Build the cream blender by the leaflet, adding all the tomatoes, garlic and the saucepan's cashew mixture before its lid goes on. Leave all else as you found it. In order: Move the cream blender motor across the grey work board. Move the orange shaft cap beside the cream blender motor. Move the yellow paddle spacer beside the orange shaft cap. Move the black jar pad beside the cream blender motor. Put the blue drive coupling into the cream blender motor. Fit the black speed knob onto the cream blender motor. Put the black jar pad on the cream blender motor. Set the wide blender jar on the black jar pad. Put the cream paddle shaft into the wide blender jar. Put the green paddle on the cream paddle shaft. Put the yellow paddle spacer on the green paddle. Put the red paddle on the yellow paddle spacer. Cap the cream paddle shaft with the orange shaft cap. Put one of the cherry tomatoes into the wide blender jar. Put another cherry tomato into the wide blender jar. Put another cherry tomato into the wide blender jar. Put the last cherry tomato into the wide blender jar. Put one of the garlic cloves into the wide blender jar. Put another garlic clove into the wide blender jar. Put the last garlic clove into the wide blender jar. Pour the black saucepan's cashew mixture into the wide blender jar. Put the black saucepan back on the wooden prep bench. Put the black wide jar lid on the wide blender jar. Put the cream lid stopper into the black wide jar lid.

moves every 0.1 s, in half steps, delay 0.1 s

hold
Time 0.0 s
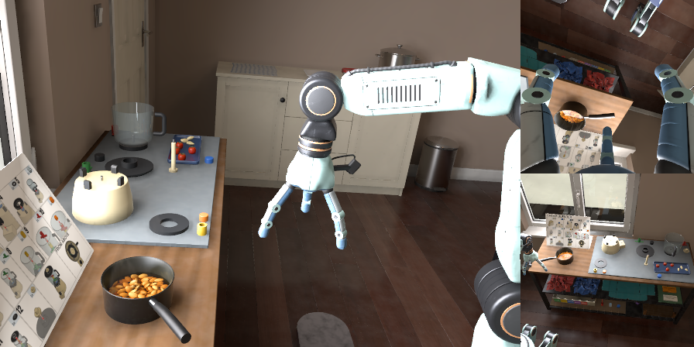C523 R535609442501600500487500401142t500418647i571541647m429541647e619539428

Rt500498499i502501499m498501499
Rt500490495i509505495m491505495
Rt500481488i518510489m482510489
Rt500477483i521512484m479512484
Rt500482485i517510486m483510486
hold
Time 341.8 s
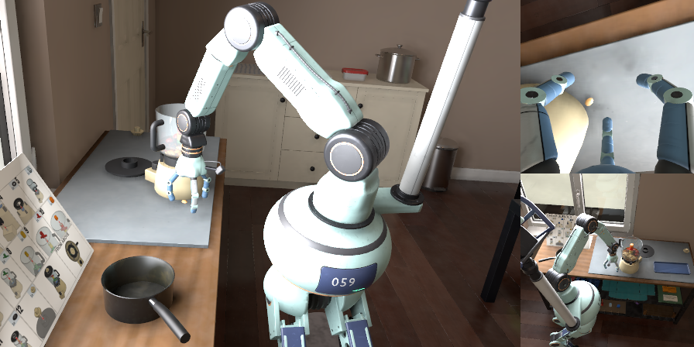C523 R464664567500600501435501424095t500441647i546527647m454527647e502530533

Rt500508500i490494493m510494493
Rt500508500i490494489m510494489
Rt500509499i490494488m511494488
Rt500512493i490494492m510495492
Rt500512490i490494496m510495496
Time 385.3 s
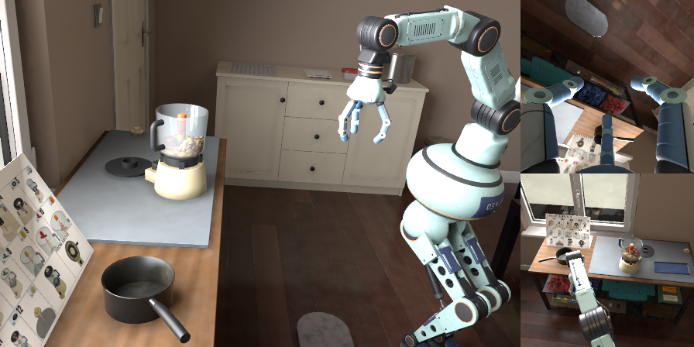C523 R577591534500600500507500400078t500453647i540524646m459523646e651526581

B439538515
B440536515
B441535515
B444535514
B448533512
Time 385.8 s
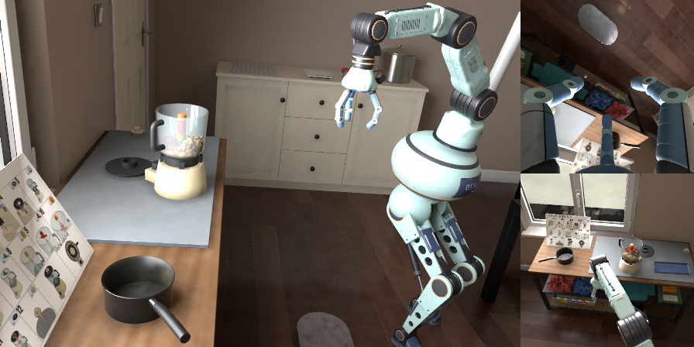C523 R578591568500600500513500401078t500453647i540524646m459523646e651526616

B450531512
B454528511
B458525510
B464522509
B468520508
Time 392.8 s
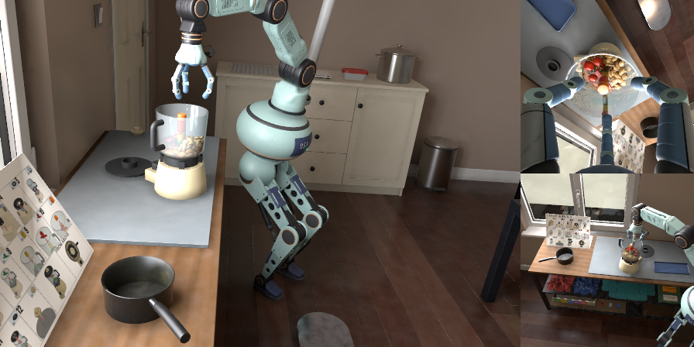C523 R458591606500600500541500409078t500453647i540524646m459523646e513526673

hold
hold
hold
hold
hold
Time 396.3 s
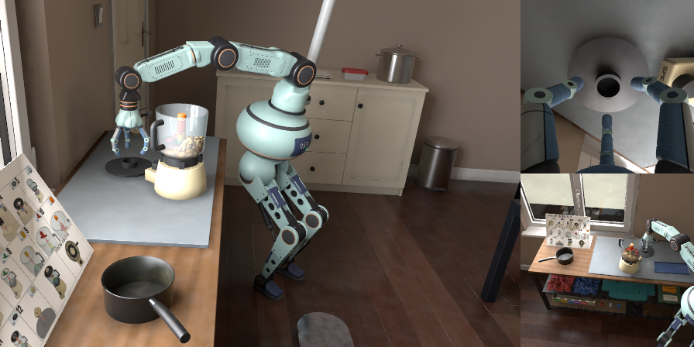C523 R402654636500600500540500408078t500453647i540524646m459523646e474571680

hold
hold
hold
hold
hold
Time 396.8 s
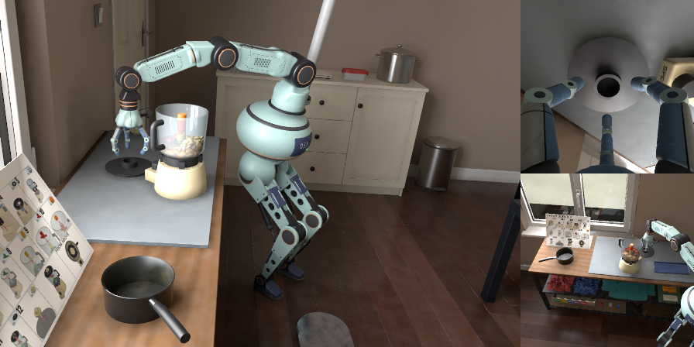C523 R402654636500600500540500408078t500453647i540524646m459523646e474571680

hold
hold
hold
hold
hold
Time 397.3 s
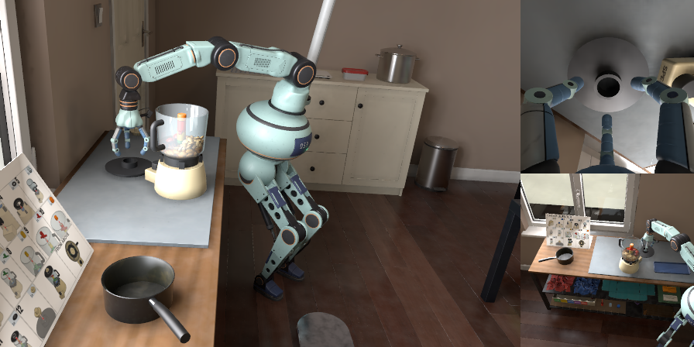C523 R402654636500600500540500408078t500453647i540524646m459523646e474571680

R500512497
R500526494t500506500i495497500m505497500
R498538493t500512500i490494500m511494500
R498540496t500512500i490494500
R499534499t500502499i499499500m502500500
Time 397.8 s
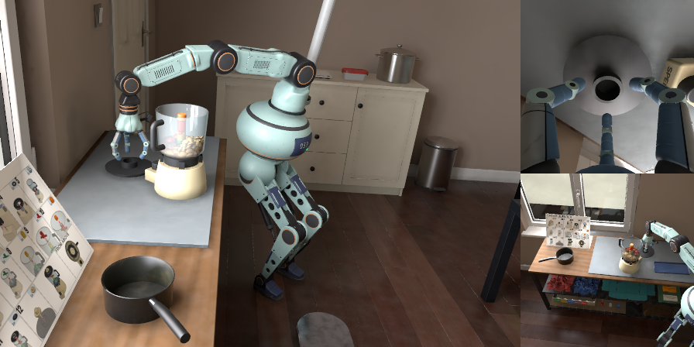C523 R402659635500600500540500408068t500458647i537522647m463521646e473575680

R500526500t500507498i492495498m507496498
R500514500t500504500i496498500m504498500
Rt500507499i492496498m508496498
Rt500511497i487492496m514492496
R500502500t500517494i480488491m521488491
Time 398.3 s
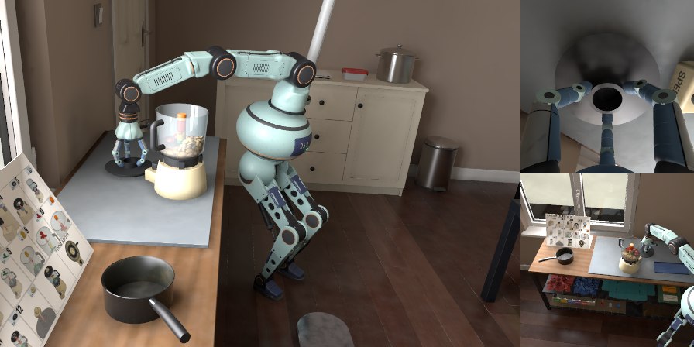C523 R402664635500600500540500408051t500467646i529517646m471517646e473579680

hold
Ri481489492
Rm519489492
hold
hold
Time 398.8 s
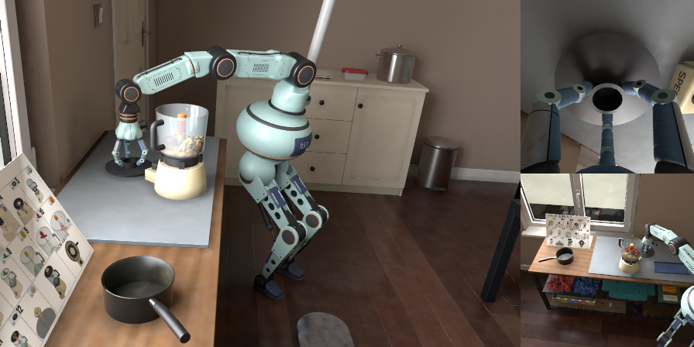C523 R402664635500600500540500408048t500468646i528516645m472516645e473579680

hold
hold
R501484501
R501462501500498500500
R506434503500496500500
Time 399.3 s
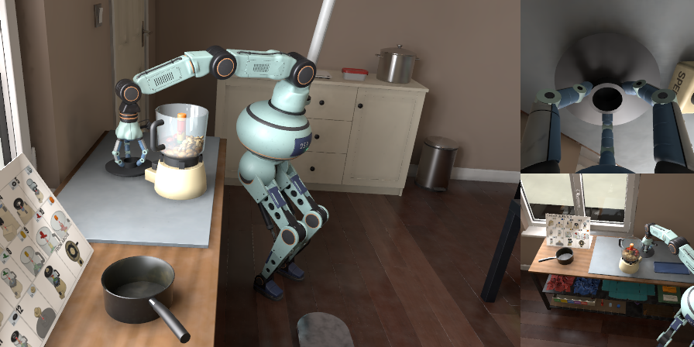C523 R402664635500600500540500408048t500468646i528516645m472517646e473578680

R510416507500494500500
R513398509500492500500
R515394511500492500500
R516394509500492500500
R514394508500492500500
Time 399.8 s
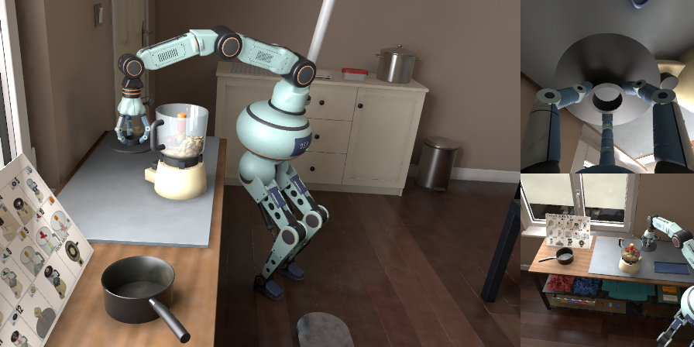C523 R405640637500600500545500411048t500468646i528516645m472516646e477559681

R514392508501492499500
R517392508501492499500
R523394502500490500500
R531396493500490500500i481490492m518488492
R542406481501490499500
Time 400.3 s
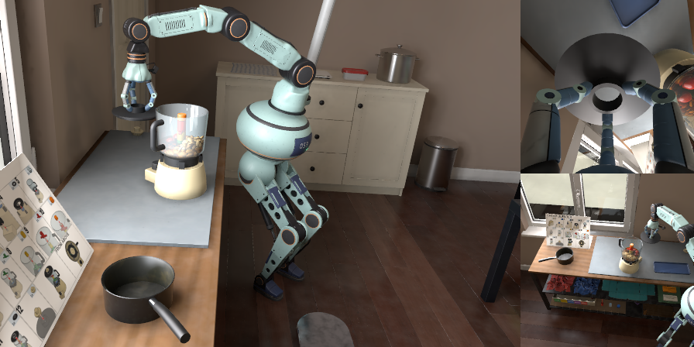C523 R410612638500600499552500414048t500468646i528516645m472516646e484543684

R551416468501490499500
R562432454500488500500
R572450444500488500500
R577470435500490500500
R579486429500490500500
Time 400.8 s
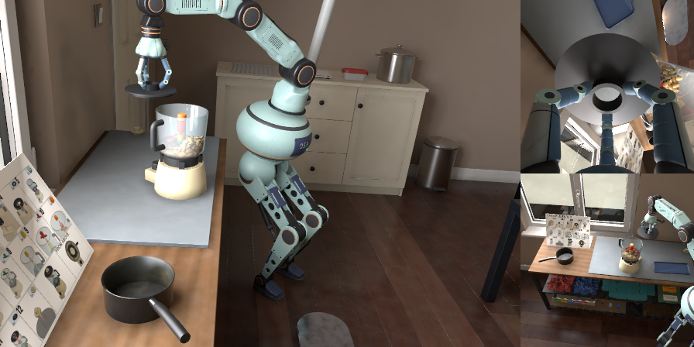C523 R423592630500600500559500420048t500468646i528516645m472516646e494534681

R578502428500490500500
R577510426500492500500
R571512429501492499500
R563512438500494497500
R546512453499496499500
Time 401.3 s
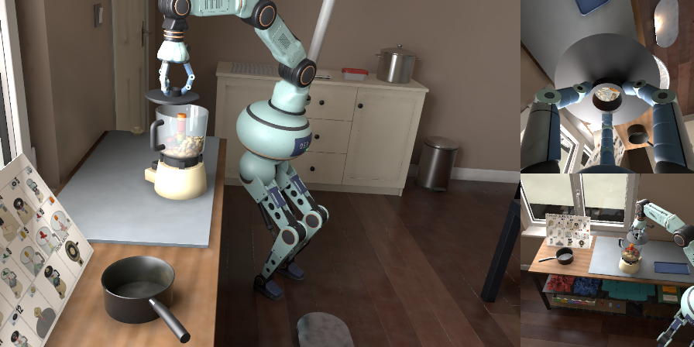C523 R445591610499600501567501426048t500468646i528516645m472516646e505533673

R530506471
R516502485500498500500
hold
hold
hold
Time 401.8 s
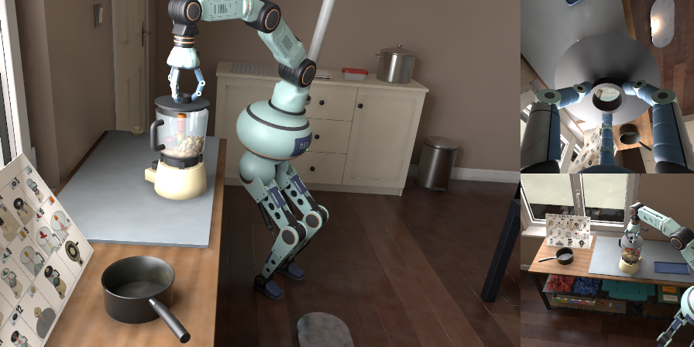C523 R453593602500600500569501427048t500468646i528516645m472516646e508534669

hold
hold
hold
hold
hold
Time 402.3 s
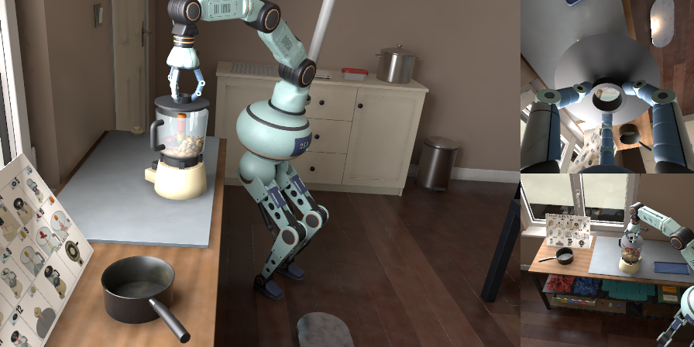C523 R453593602500600500569500427048t500468646i528516645m472516646e508534669

hold
hold
hold
hold
hold
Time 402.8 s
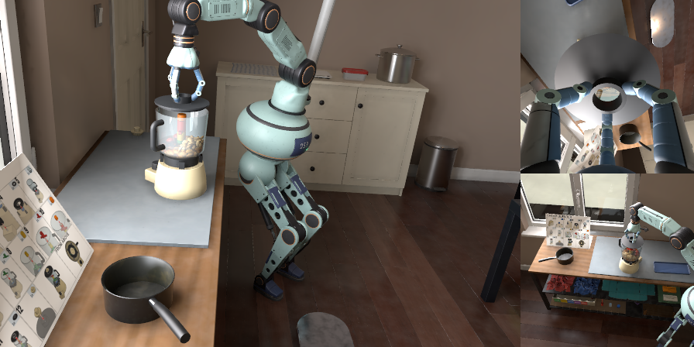C523 R453593602500600500569500427048t500468646i528516645m472516646e508534669

hold
hold
hold
hold
hold
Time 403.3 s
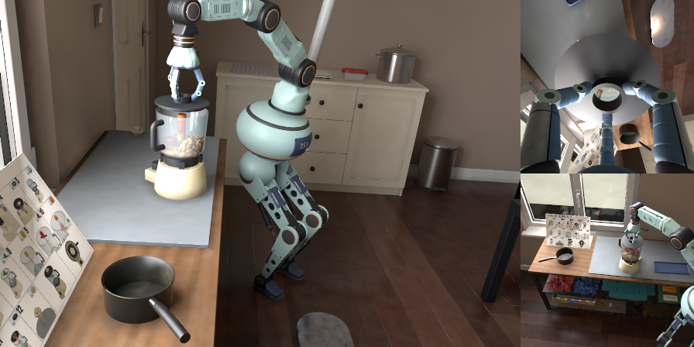C523 R453593602500600500569500427048t500468646i528516645m472516646e508534669

hold
hold
Ri482489493m519489492
hold
hold
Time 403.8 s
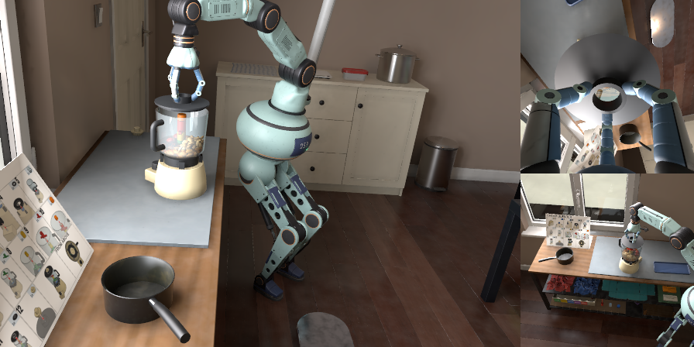C523 R453593602500600500569500427048t500468646i528516645m472516646e508534669

hold
hold
hold
hold
hold
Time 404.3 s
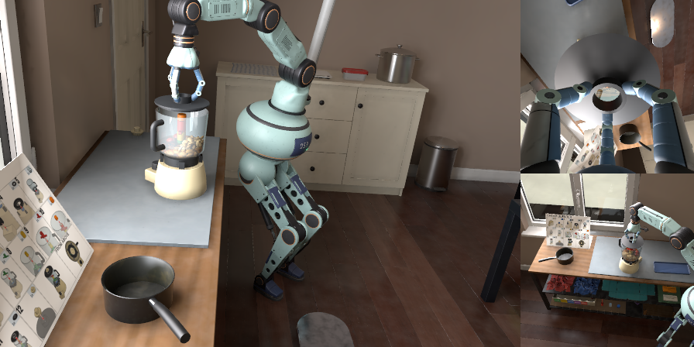C523 R453593602500600500569500427048t500468646i528516645m472516646e508534669

hold
hold
hold
hold
hold
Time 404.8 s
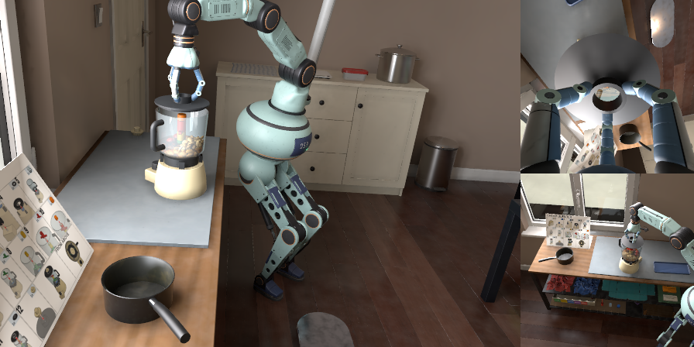C523 R453593602500600500569500427048t500468646i528516645m472516646e508534669

hold
hold
hold
hold
hold
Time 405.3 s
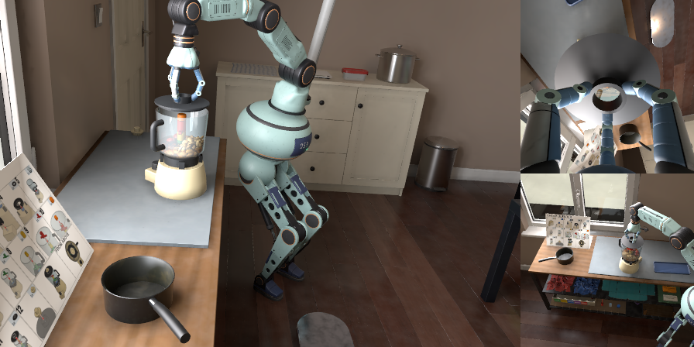C523 R453593602500600500569500427048t500468646i528516645m472516646e508534669

hold
hold
hold
hold
hold
